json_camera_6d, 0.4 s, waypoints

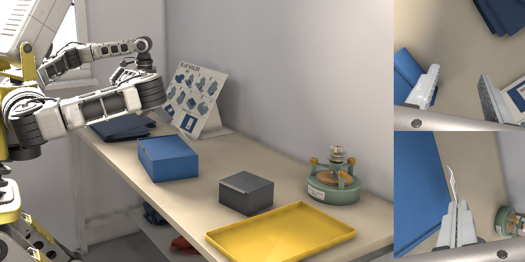R -96 -42 1509, 68 58 45, 65 -76 1, 0. L -202 -129 1760, 0 95 30, 43 -28 86, 51. Base. Camera 612, 0 -95 -31
{"right": {"position": [-0.096, -0.042, 1.509], "rotation": [-0.343, -0.287, 0.894, 0.651, -0.759, 0.006], "gripper": 0.000}, "left": {"position": [-0.202, -0.129, 1.760], "rotation": [-0.904, -0.126, 0.409, 0.428, -0.275, 0.861], "gripper": 0.051}, "base": [0.000, 0.000, 0.000]}

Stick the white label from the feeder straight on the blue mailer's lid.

{"right": {"position": [-0.112, -0.038, 1.518], "rotation": [-0.337, -0.288, 0.896, 0.653, -0.758, 0.002], "gripper": 0.000}, "left": {"position": [-0.202, -0.129, 1.760], "rotation": [-0.904, -0.126, 0.409, 0.428, -0.275, 0.861], "gripper": 0.051}, "base": [0.000, 0.000, 0.000]}
